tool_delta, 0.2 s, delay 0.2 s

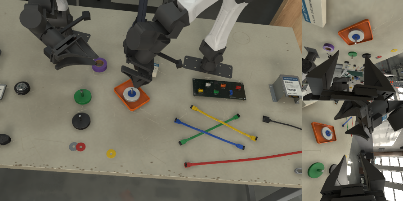R -120 645 560, 76 34 -55, 26 -94 -22, 40. L 19 714 553, -51 86 -2, 1 -2 -100, 75. Camera 819, 8 84 54, 100 -9 0

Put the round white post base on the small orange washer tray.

L502491466500500500500
